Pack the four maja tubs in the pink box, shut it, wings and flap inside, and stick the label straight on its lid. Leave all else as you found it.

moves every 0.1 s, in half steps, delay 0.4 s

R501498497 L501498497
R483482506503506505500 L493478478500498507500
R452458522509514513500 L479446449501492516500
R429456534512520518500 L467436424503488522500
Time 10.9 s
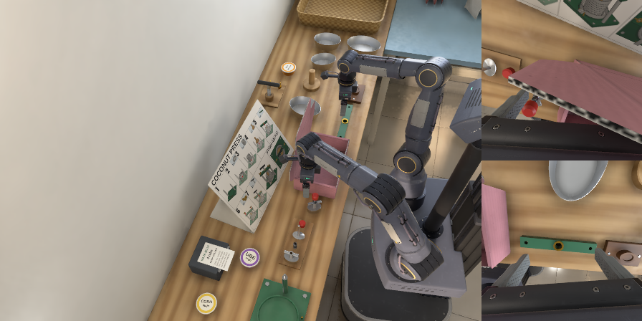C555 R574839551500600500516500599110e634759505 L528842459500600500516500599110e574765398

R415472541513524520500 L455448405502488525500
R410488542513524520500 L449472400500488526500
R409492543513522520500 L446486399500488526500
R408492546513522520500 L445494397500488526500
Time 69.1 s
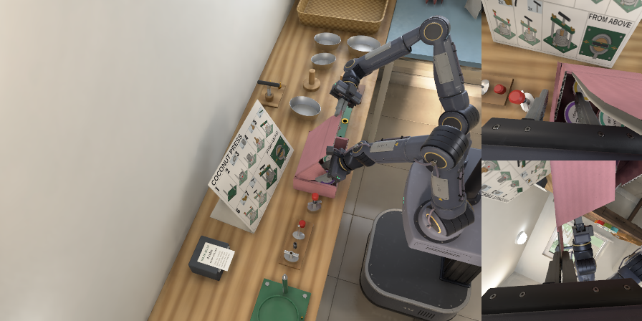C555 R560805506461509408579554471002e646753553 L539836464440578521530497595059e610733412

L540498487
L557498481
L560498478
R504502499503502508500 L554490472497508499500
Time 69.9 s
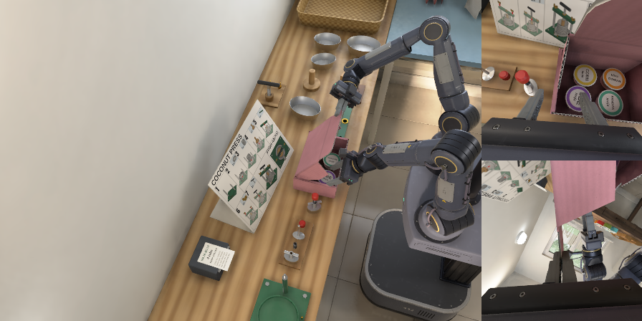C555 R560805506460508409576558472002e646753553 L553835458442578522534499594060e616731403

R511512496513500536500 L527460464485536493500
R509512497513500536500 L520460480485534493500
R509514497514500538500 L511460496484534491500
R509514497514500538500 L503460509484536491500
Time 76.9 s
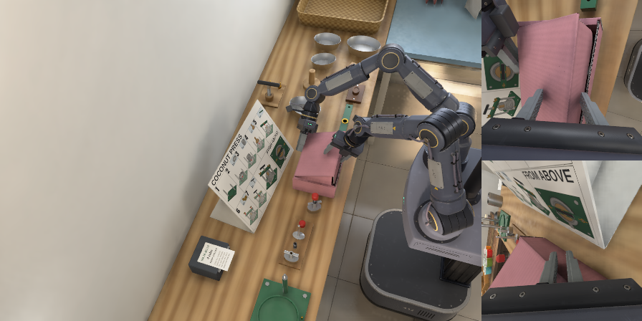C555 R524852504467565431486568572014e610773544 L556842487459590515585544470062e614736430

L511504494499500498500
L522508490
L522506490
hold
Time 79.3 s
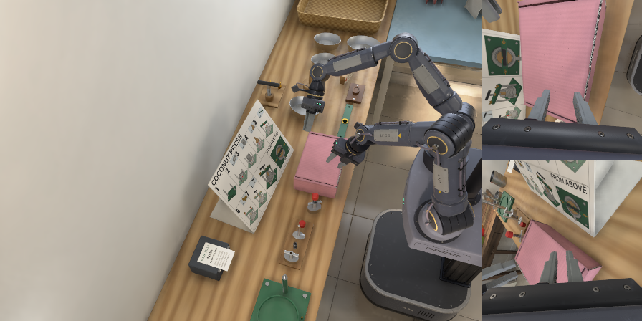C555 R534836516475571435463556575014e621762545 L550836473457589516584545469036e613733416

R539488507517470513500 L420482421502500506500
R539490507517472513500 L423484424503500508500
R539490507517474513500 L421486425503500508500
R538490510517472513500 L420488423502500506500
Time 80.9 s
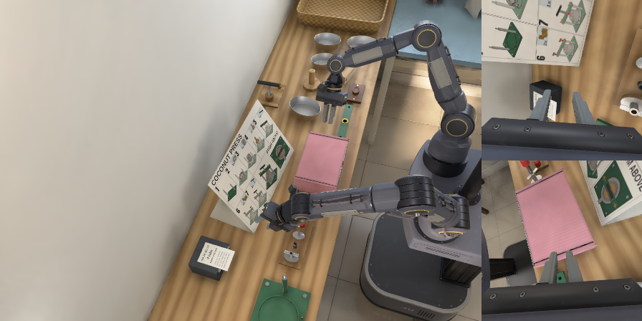C555 R554830520485585450418518555014e635750543 L479826404444580521575560472036e584750383

L447566460500500506500
L467548480500500504500
hold
L503496503
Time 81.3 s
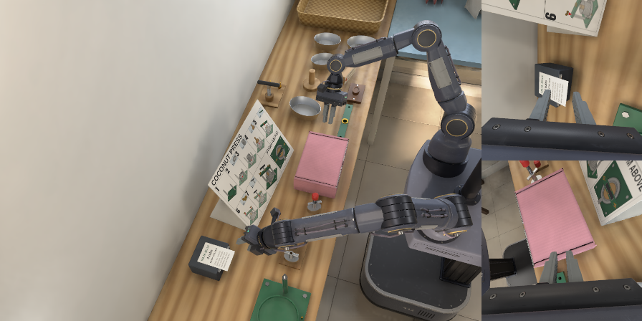C555 R554830520485585450418518555014e635750543 L465832390441578522573563473036e573763377

hold
hold
hold
L501498504
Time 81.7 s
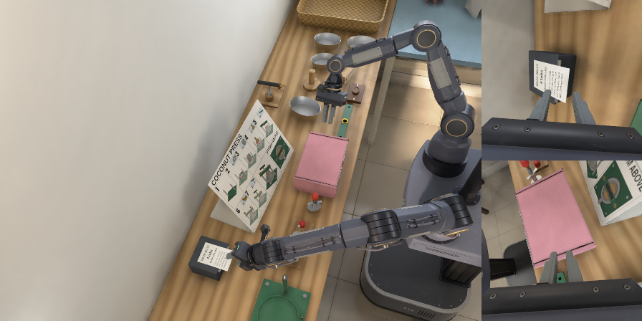C555 R554830520485585450418518555014e635750543 L459840386439576522572565474036e569769375

R503498503
hold
L503496501
hold
hold
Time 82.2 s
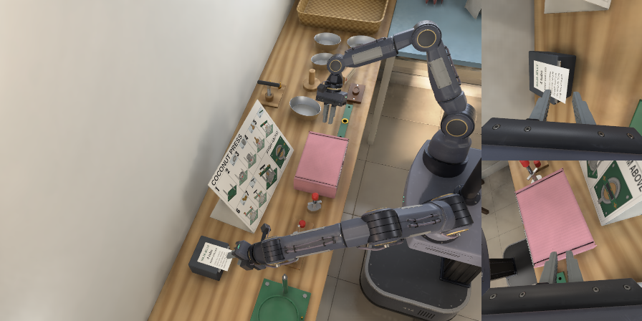C555 R554830520485585450418518555014e635750543 L459841386439576522572565473036e569769376

L488516507
L471532515502500499500
L469538516
L476528511500500500500
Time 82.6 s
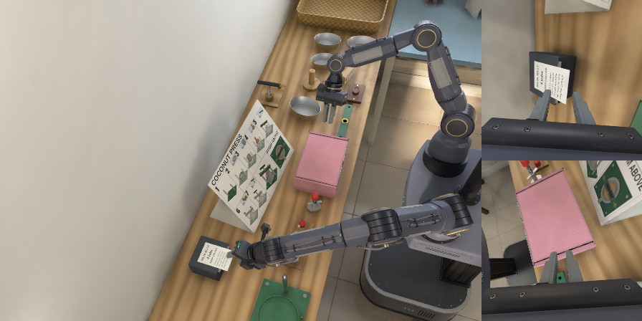C555 R554830520485585450418518555014e635750543 L459840386439576522572565473036e569769376

L487516505
hold
hold
hold
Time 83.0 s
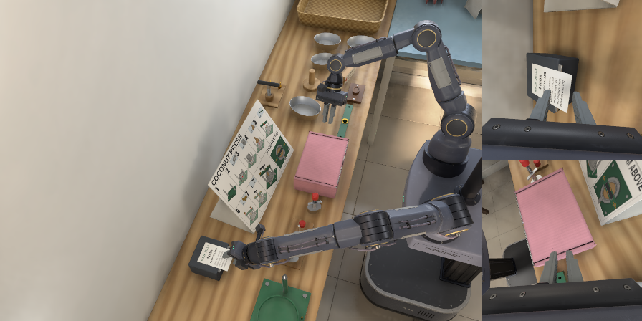C555 R554830520485585450418518555014e635750543 L453847389440577523572564474036e563778378

hold
hold
Le500506494
Le501510485
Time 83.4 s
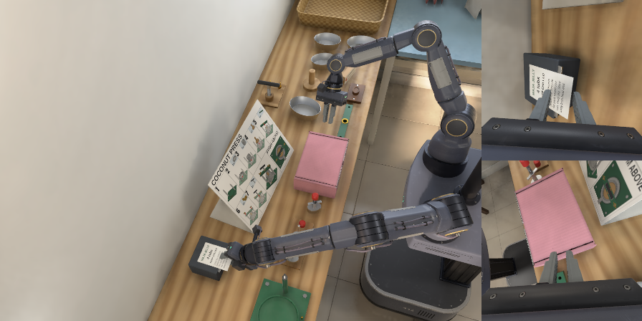C555 R554830520485585450418518555014e636750543 L452849389440577522572564474036e562779378

Le501514478
L503498501e502516478
Le502518478
R494498496503496501486 L503498501500500500464
R478494487508488505500 Le499510492
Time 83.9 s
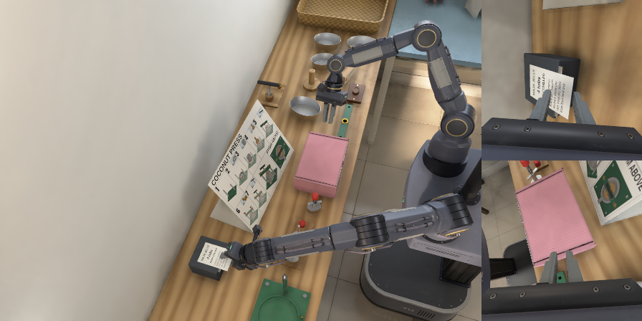C555 R554830520485585450418518555014e635750544 L452848389440577522572564474036e563780376

R467494480512480510500
R464494477513476512500
R464492477513476512500
R464492477515478512500
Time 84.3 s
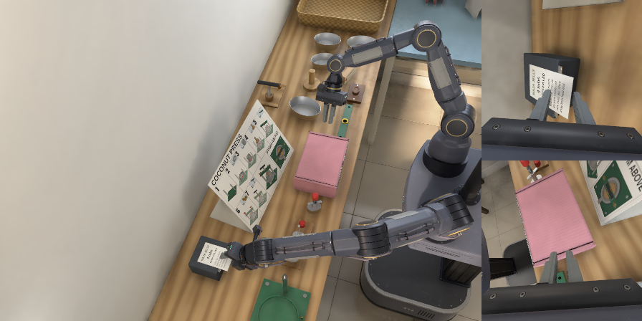C555 R552830520486586451417516553014e634751543 L452848389440577522572564474036e563783372

R470494481512482508500
R483496489
R495498498501498502500
hold
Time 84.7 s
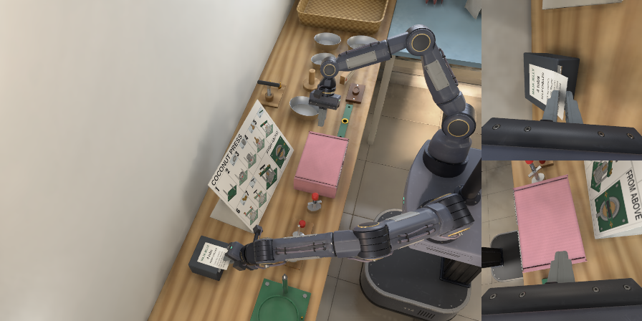C555 R543828514486590458407503537000e627753539 L452846389438575523571566474005e564782371

L503514501
R502498499 L501502502
L499482503
L504458500
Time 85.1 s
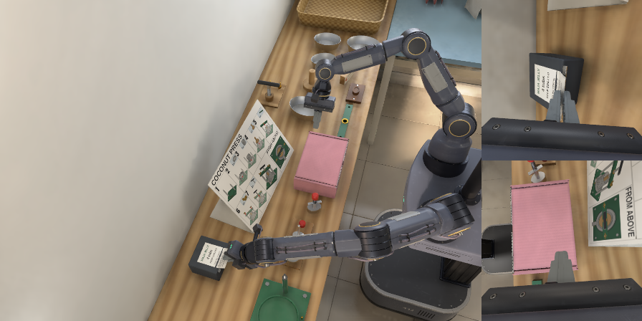C555 R541828513486591460406500533000e625754538 L452846389438575523570566474004e564782371

L512422498
L519398495
L528396500
L543402512501500504500
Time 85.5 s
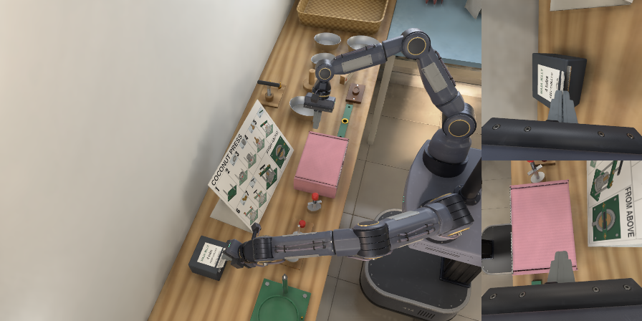C555 R541828513486591460406500533000e625753538 L450844390439576522571565474000e564781373

L561412527503500508500
L573428541503500508500
L578438554503500508500
L580448560503500508500
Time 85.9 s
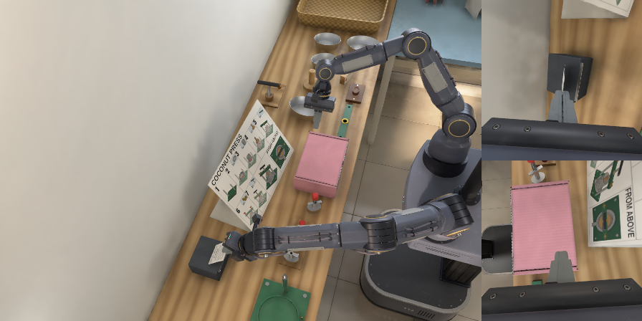C555 R541828513486591460406500533000e625753538 L456821390439576523571565474000e571768373

L579456565503500508500
L578464572503500508500
L576478579503500508500
L572496580503500508500
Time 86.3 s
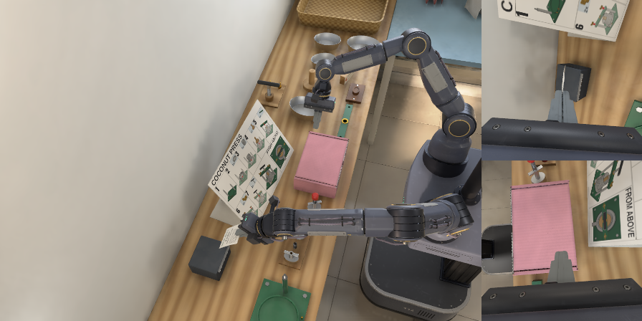C555 R541828513486590460406500533000e625753538 L472807400434571524567570476000e587751373

L574508584503502508500
L574514584503502508500
L570514579503500508500
L566514576505500507500
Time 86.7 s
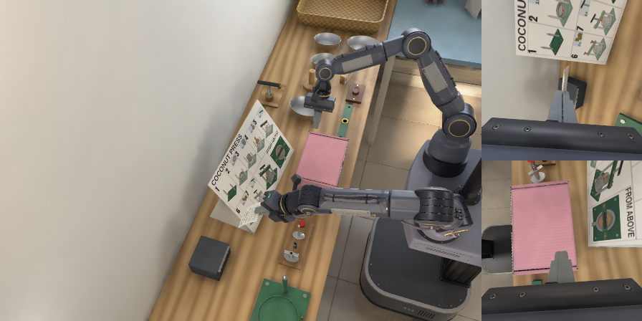C555 R541828513486591460406500533000e625753538 L486802414430567525563574477000e600741377

L563514573505500507500
L562516569502500506500
L562516571502500506500
L565516572503498508500
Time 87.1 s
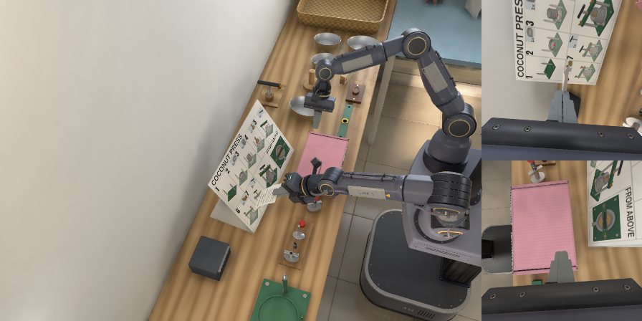C555 R541828513486590460406500533000e625753538 L502806433426562527558579479000e608736384

L569516577503498508500
L570516581505500509500
L570520581505500509500
L570522579503500508500
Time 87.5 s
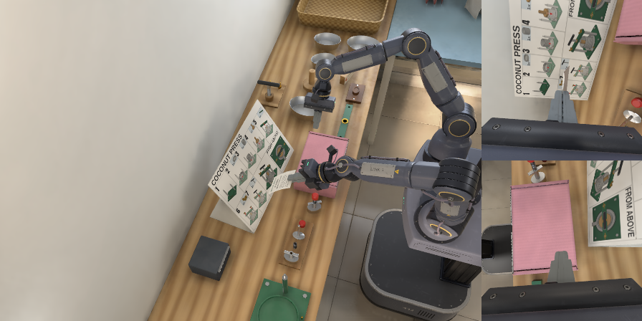C555 R541828513486590460406500533000e625753538 L514809447424559527555581480000e612734390

L573524582503500508500
L570526579503500508500
L569530577503500508500
L565540572503500508500
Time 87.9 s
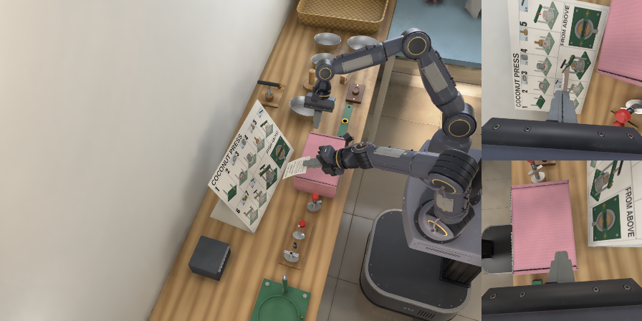C555 R541828513486590460406500533000e625753538 L529814464420553529550585482000e609734398

L561552567502500506500
L542542544501500504500
L517516517
hold
